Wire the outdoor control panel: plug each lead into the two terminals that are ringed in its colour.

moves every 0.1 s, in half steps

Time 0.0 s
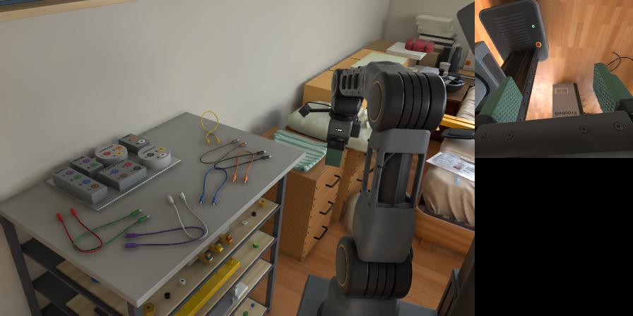C530 R567630476500600500534500594094e566558394

hold
R500494500
R500480500e500482500
R500464500e500464500
R500458500e500454500
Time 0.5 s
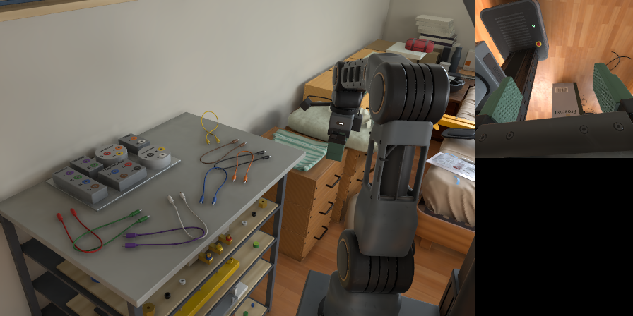C530 R567625476500600500534500594094e566555394

R500462500e500458503
R500474500e500470503
hold
hold
hold
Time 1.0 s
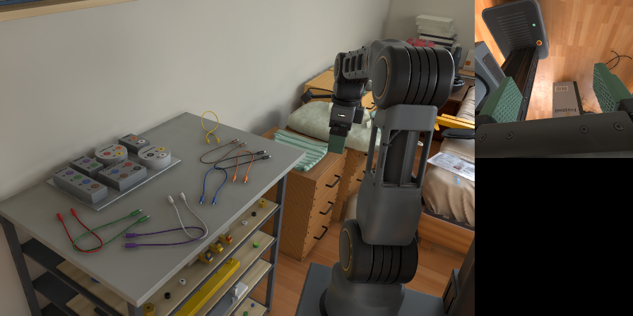C530 R567621476500600500534500594094e566548395

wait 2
B500500498
B498500491
B495500479
B491500465
B489500453
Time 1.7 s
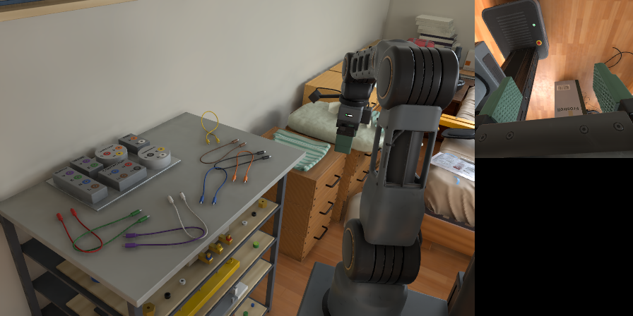C530 R574620476500600500539500592094e569548394

R503500499 B486501442
B484501434
B483501428
B482501424
B481501421
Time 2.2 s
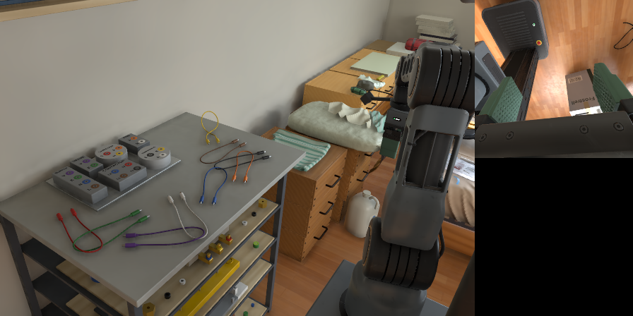C530 R606621471500600500560500580094e580548393

B481502420
B481502421
B482501425
B483501432
B485501439
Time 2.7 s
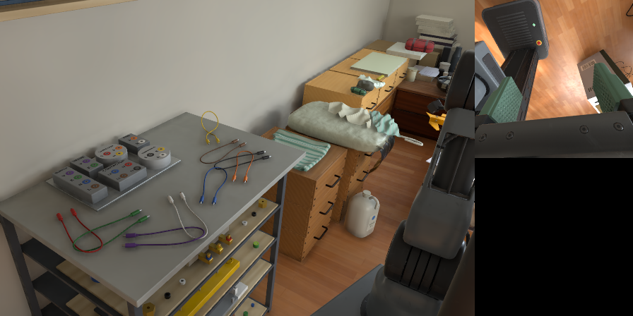C530 R639620456500600500580500561094e593548388

B487501448
B490501461
B493501472
R498500502 B496500484
B502500492
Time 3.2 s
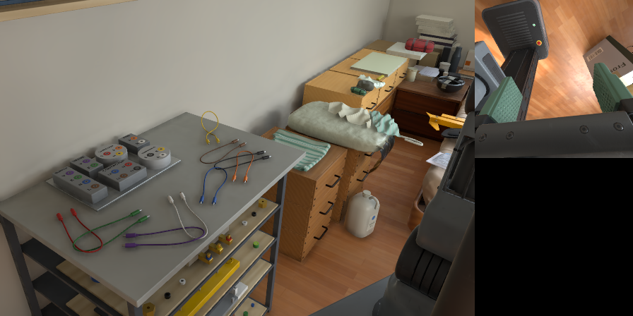C530 R653620445500600500587500549094e599548384

B512500486
B525500469
B537499450
R500500502 B547498437
B553497430
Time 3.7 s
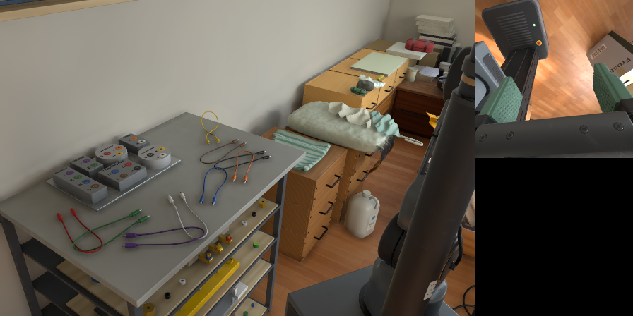C530 R657620450500600500592500538094e595548397

B555496428
B554496430
B548497439
B538498453
B527499467
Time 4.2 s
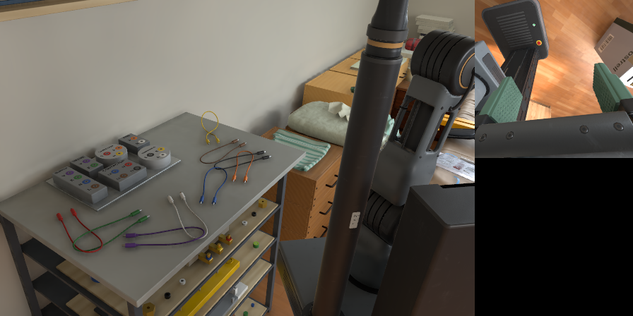C530 R665620459500600500599500516094e593548420

B514499483
R500500500
hold
hold
R499500503
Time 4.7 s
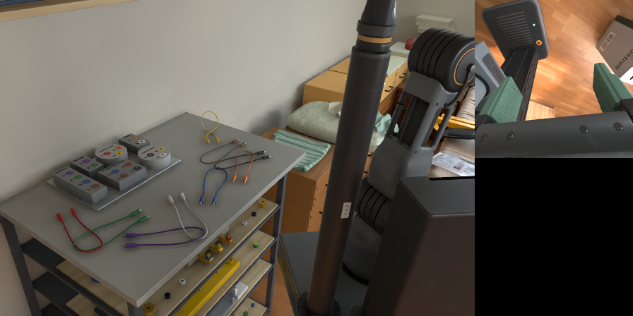C530 R666620460500600500599500513094e593548424

hold
hold
hold
hold
B502500504
B506500513
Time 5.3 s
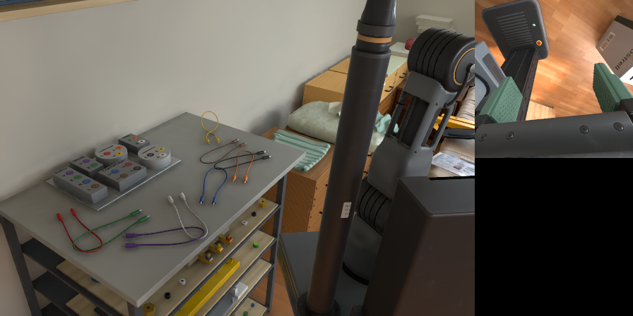C530 R666620460500600500599500513094e593548424

B512500526
R499500503 B517501539
B522501549
R499500503 B527501558
B531502566
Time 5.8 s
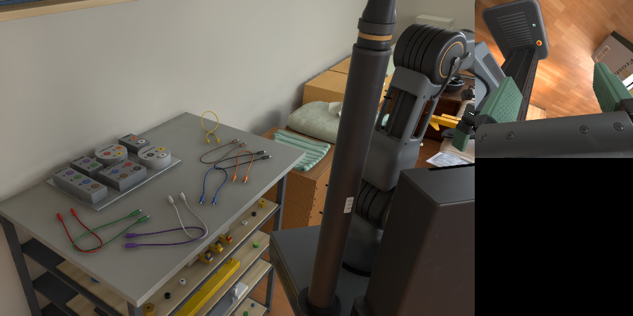C530 R656620480500600500596500526094e588548434

B533502574
B536503580
B538503581
R498500500 B539503584
B539503582
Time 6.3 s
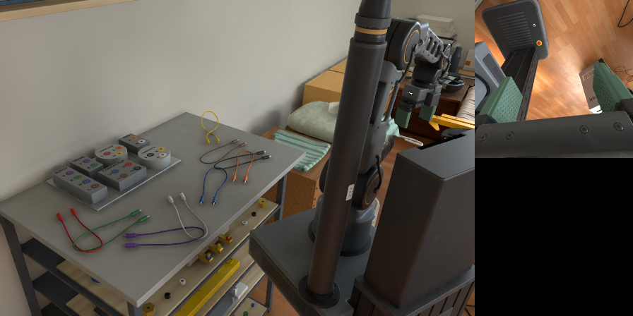C530 R627621516500600500585500552094e575548452

B539504583
B537503578
B535503573
B531503565
B527503558
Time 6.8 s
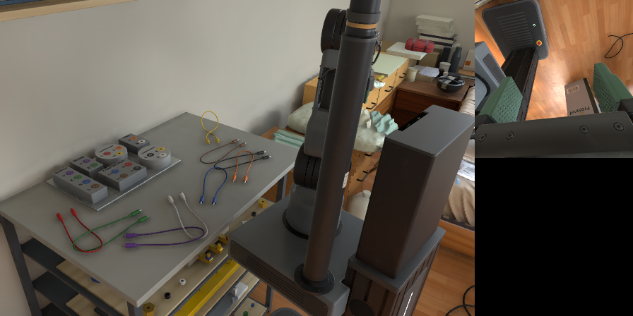C530 R589621541500600500567500574094e557548466

B523502546
B519502536
R502500501 B514501526
B508501516
hold
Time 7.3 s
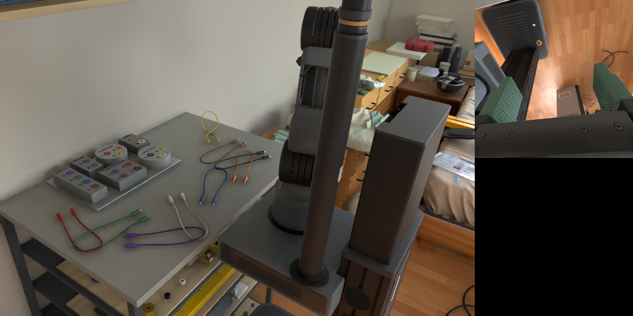C530 R570621550500600500558500582094e547548471

R503500499
hold
hold
hold
hold
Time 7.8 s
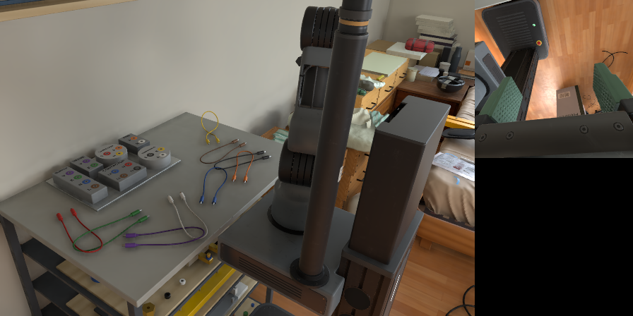C530 R570621549500600500557500582094e547548471

R490502494500502500460 B500500500
R474506485497506501460
R449514472493512501460
R425522461488518502500
R407530448486526503500
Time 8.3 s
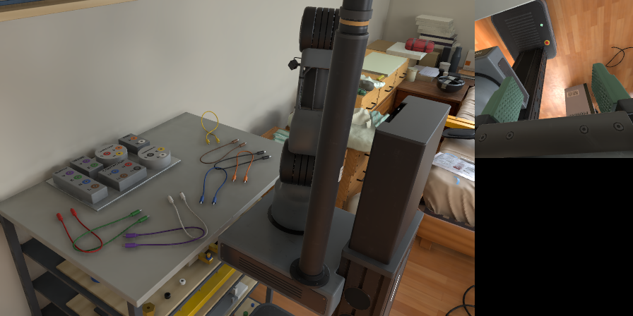C530 R560623544499600495564504577086e546548467

R396532442483534504460
R389534439479540504460
R387534438477542503463
R388536436476546505500
R389534439474550506500
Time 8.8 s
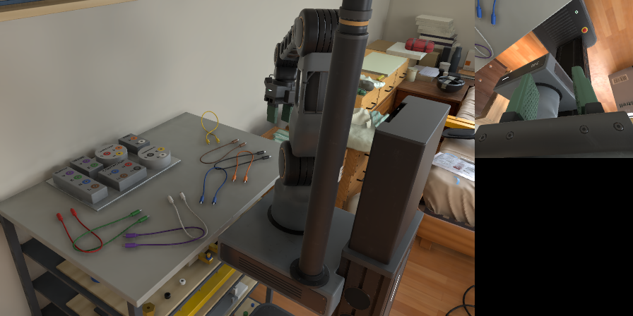C530 R532632528493597479586517547041e544548462

R387534438472552506500
R384534439472554506500
R386532440472554506500
R386532440471556507500
R384532439471556507500
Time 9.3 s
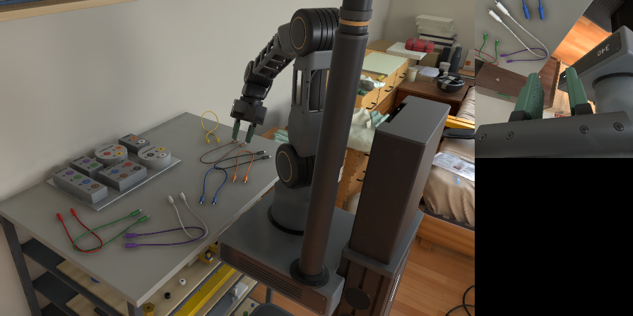C530 R503641511475590463597526496031e542548465

R384532439471558507500
R384532439469558507500
R386534440471556507500
R388534436472554506500
R391534433474554506500
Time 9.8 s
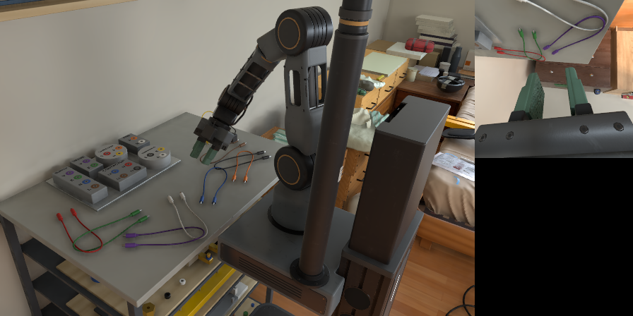C530 R473650495452578460581521445031e535549471

R395534429474552506500
R403534425475548507500
R415534422478542506500
R425534419479538504500
R437534418481534503500
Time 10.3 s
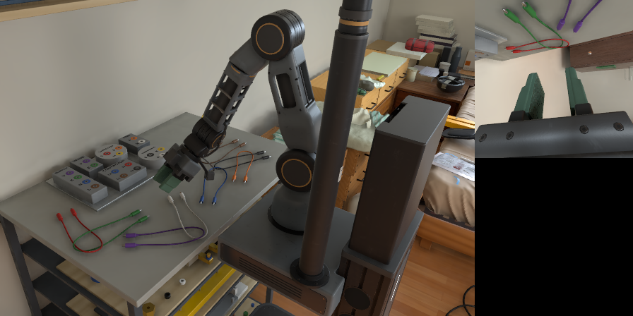C530 R449659474434568468550508414031e521552471

R445536419486530503500
R451540424488524502500
R456544434492518503500
R466540458495510502500
R480530481
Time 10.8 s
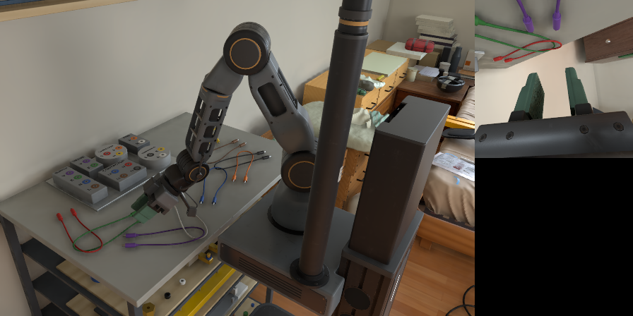C530 R437670456428565475533500406031e505558465

R491516496
R496506498
hold
hold
R495522496498500504492
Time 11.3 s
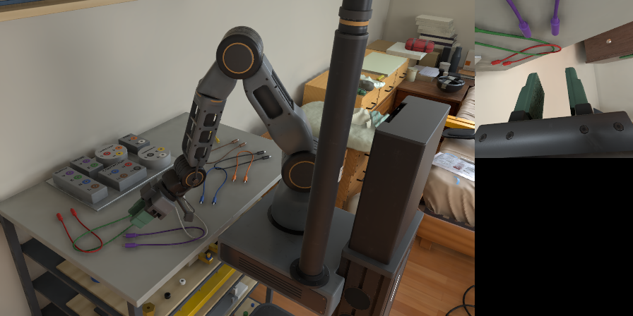C530 R436672455428564475533500406031e502560465

R489544489498498510500
R486552488497496512500
R488546488496496509500
R490538492497498507500
R492530492498498506500
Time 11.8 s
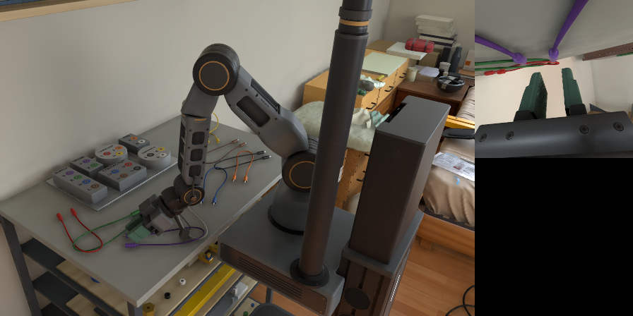C530 R433683452423558471535500406023e488571465

R495518496498498504500
hold
hold
hold
R500502500
R501506498
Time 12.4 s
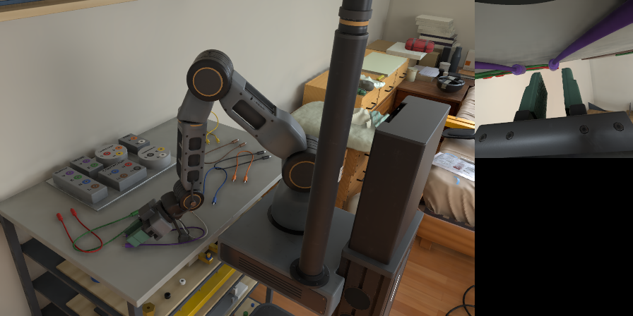C530 R433686452423556470536500407023e486574466

R501510498
R500510500
R500510500
R500510500
R500510500
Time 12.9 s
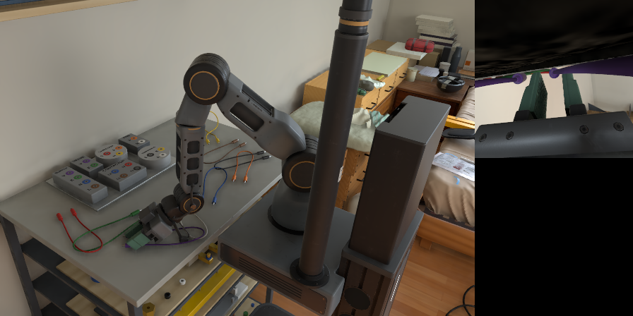C530 R433688452423556470536500407023e484576466

R500510500
R500500500
hold
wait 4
R500500500500500500477
hold
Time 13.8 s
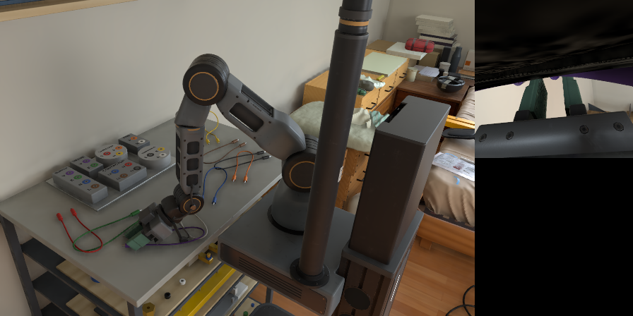C530 R433689452423556470536500407023e484576466

hold
hold
hold
hold
hold
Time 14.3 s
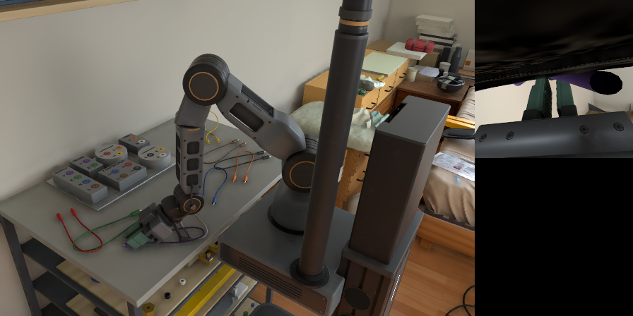C530 R433689451423556470536500407010e484576466

hold
R501486503
R502470505
R511448522502500501500
R522432541504496500500
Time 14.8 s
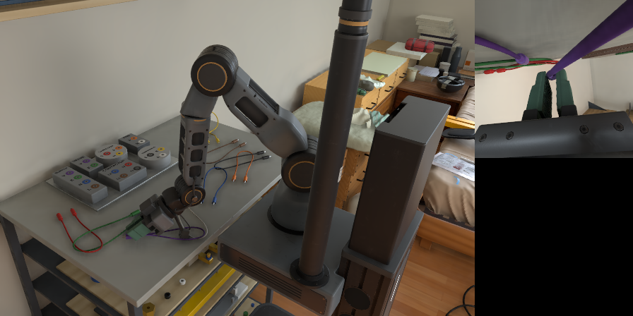C530 R434681455423556471536501407010e489571466

R535428567517482501500
R545434586532468500500
R551442597543458500500
R553450598548454498500
R550456594553452498500
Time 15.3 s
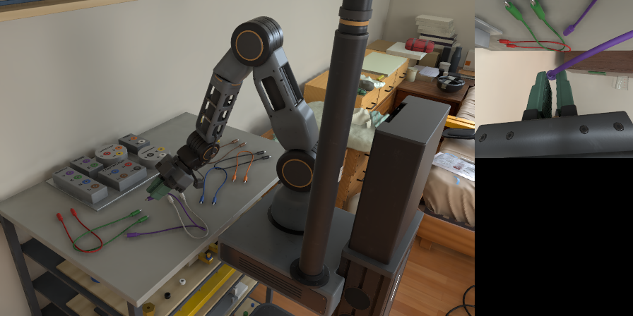C530 R446665477433567467564529428010e512557476

R547458591555450499500
R542456582553450498500
R540450575553450498500
R536444569552450500500
R532442565552450500500
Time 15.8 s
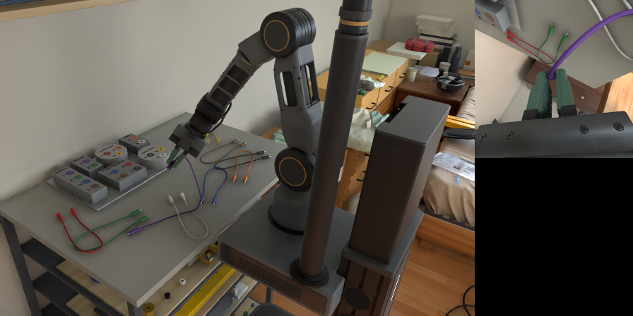C530 R457651498446580475584551483010e528551473

R529436560553450498500
R526430556553448498500
R524424551555448499500
R521420548553450498500
R519416543552450500500
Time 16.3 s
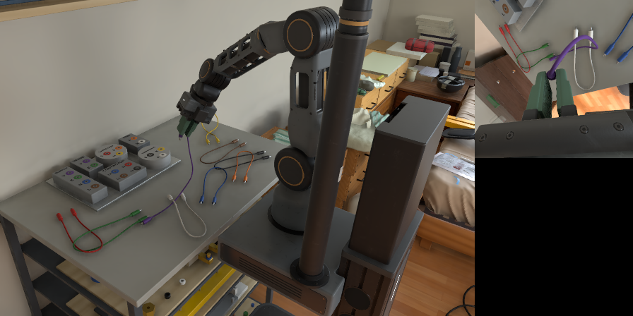C530 R463632512454588493578544545010e540548464

R517410542552450500500
R514402538553450498500
R515392537553450498500
R515384537550452499500
R514380538543458500500
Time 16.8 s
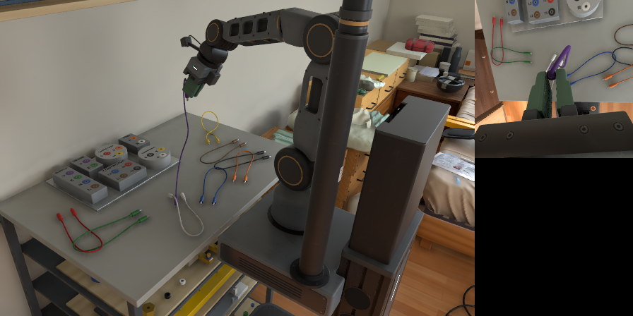C530 R468604522452587513547512588010e549548455

R514390534532470500500
R512404529522480500500
R508434518
R504460512503498499500
R501482507
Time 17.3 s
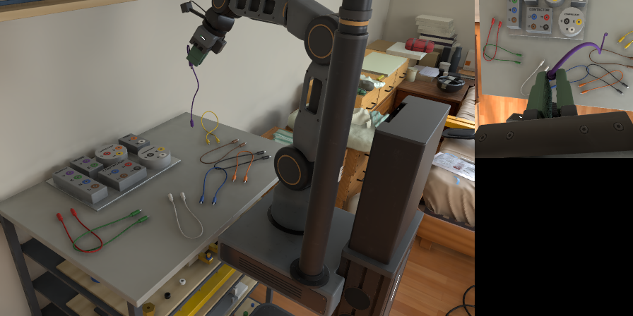C530 R470585528450585519535500594010e550548454

R500494500
hold
R500500500
hold
hold
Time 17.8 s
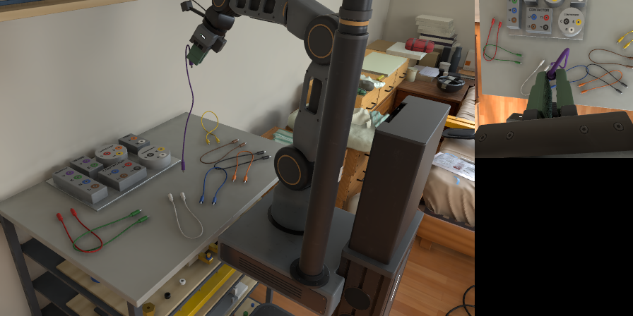C530 R470585528450585519535500594010e550548454

hold
hold
hold
hold
hold
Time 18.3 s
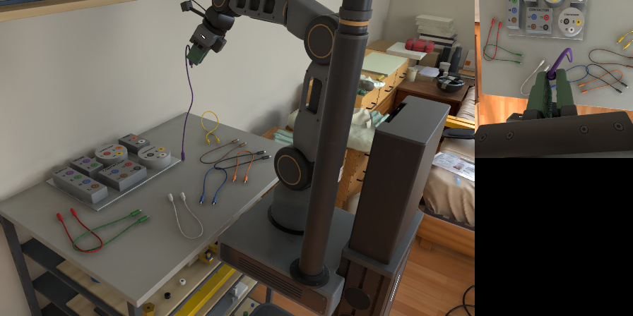C530 R470585528450585519535500594010e550548454

hold
hold
hold
hold
hold
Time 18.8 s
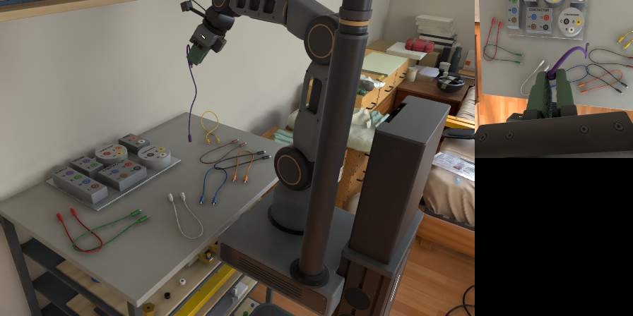C530 R470585528450585519535500594010e550548454

hold
hold
hold
hold
hold
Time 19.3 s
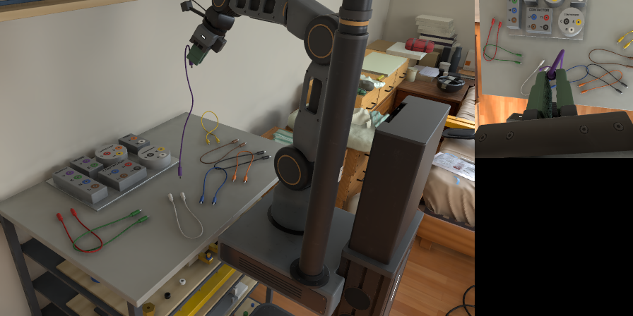C530 R470585528450585519535500594010e550548454

hold
hold
hold
hold
hold
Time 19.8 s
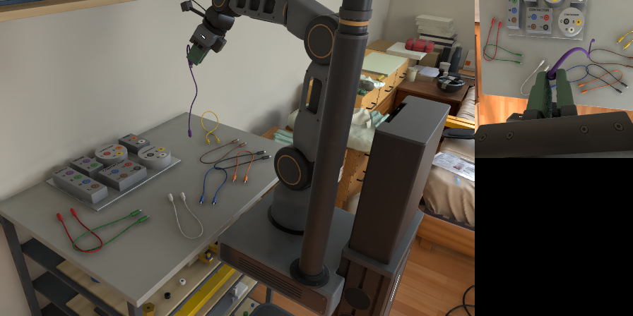C530 R470585528450585519535500594010e550548454

hold
hold
hold
hold
hold
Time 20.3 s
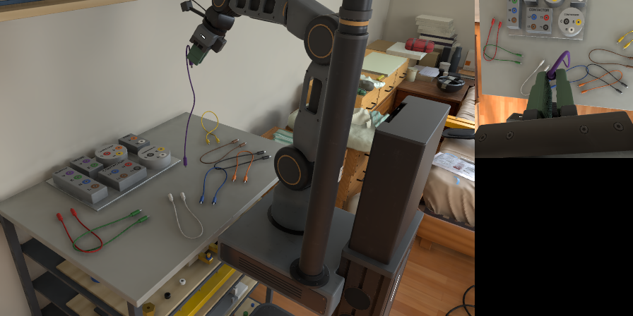C530 R470585528450585519535500594010e550548454

hold
hold
hold
hold
hold
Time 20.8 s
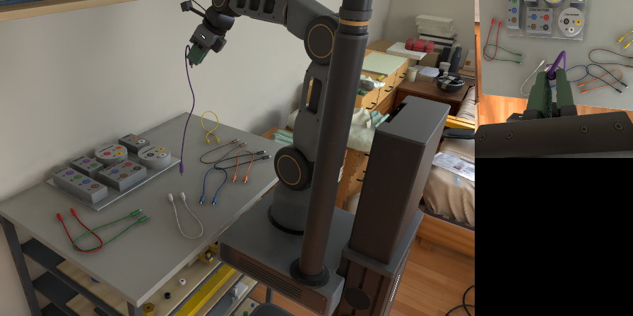C530 R470585528450585519535500594010e550548454

hold
hold
hold
hold
hold
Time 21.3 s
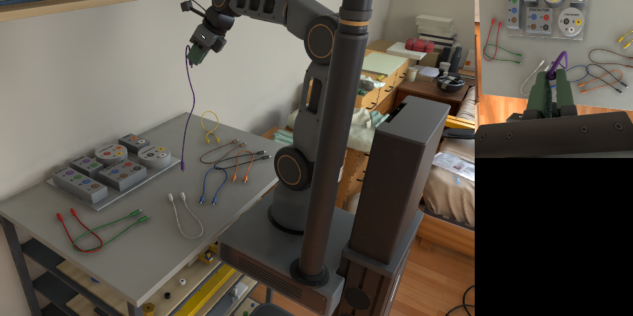C530 R470585528450585519535500594010e550548454

hold
hold
hold
hold
hold
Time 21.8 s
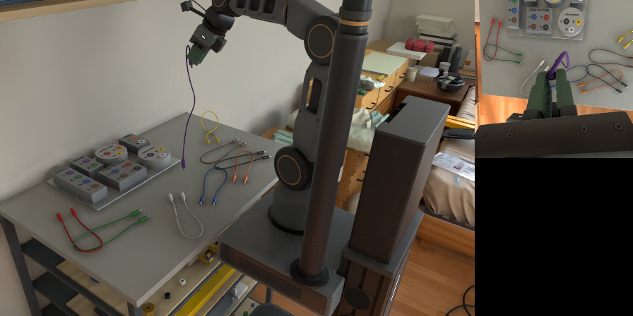C530 R470585528450585519535500594010e550548454

hold
hold
hold
hold
hold
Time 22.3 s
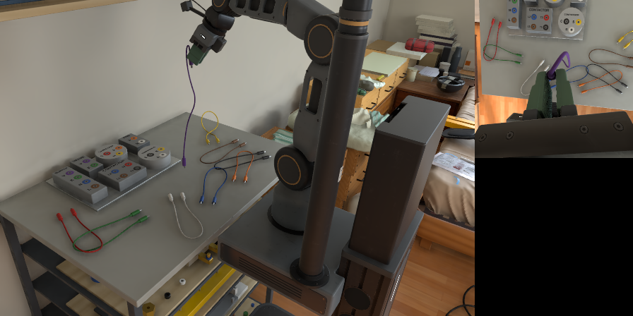C530 R470585528450585519535500594010e550548454

hold
hold
hold
hold
hold
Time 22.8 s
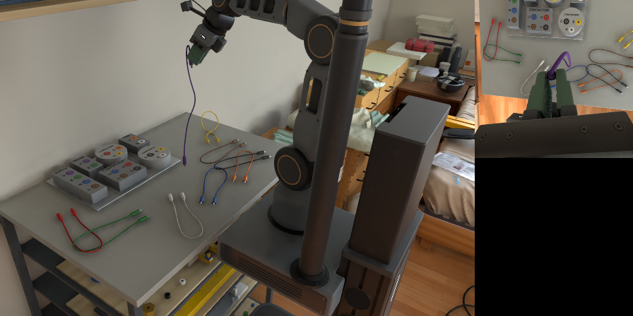C530 R470585528450585519535500594010e550548454

hold
hold
hold
hold
hold
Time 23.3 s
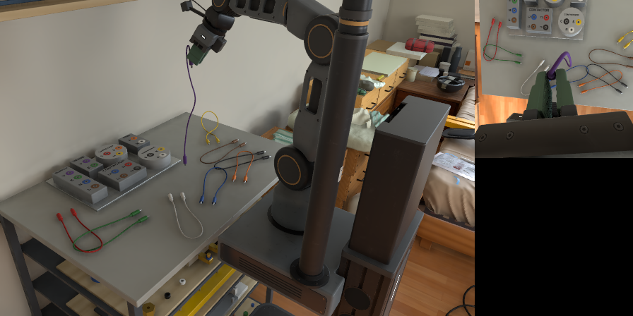C530 R470585528450585519535500594010e550548454

hold
hold
hold
hold
hold
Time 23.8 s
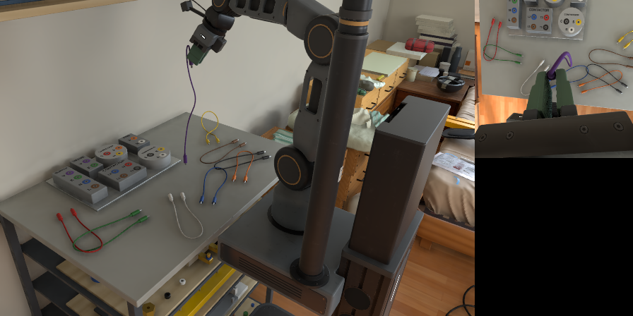C530 R470585528450585519535500594010e550548454

hold
hold
hold
hold
hold
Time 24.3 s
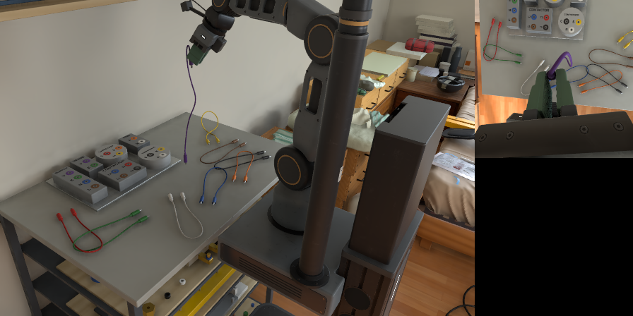C530 R470585528450585519535500594010e550548454

hold
hold
hold
hold
hold
R500502500
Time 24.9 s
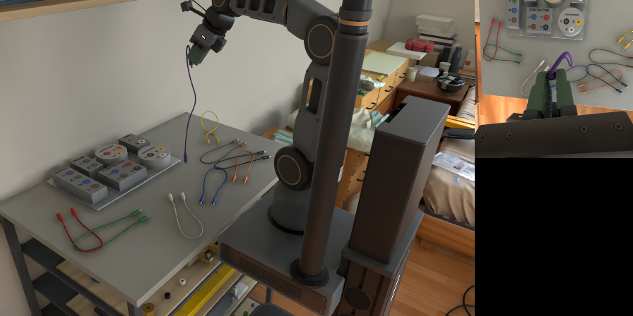C530 R470585528450585519535500594010e550548454

R500512500496500498500
R501526498493500495500
R503548499486502488500
R503566497479502483500
R503576499476502479500
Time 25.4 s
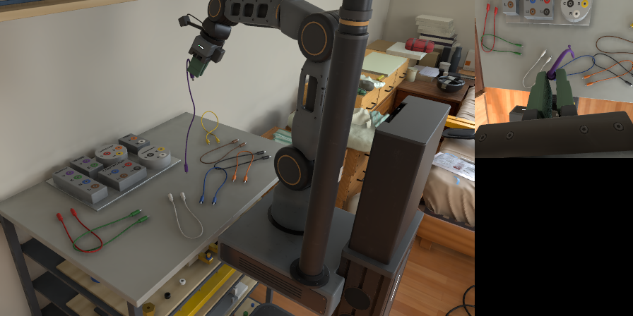C530 R470596527459591509537508593010e547548457

R499576497477502477500
R487572499477500477500
R471570503477496477500
R447572508478494476500
R426574511480494475500
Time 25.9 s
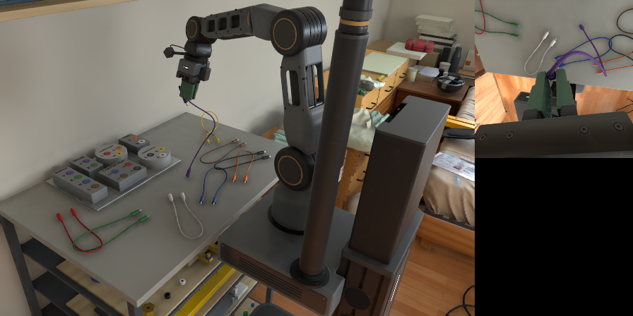C530 R463616528480597489537518591010e533549472

R410574515486494477500
R400572517493496480500
R395566519501498487500
R389562521507502494500
R386558524514504502500
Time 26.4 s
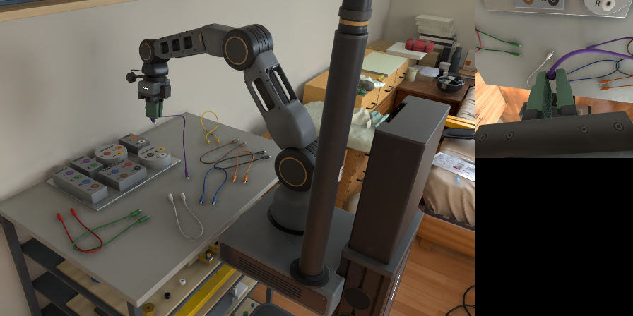C530 R435634532494599486538515591010e507563489

R383556525520506510500
R379556526525506519500
R378556528527508524500
R376554527527508529500
R376554527526506532500
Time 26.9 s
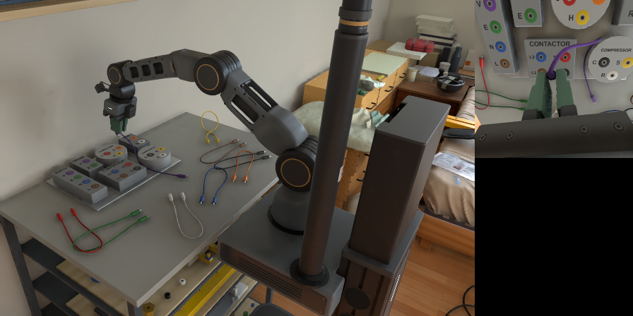C530 R404649538477597508542503591010e489581493

R378556528524506536500
R383558527522504535500
R399554523517502531500
R420550517515502528500
R447540513509502519500
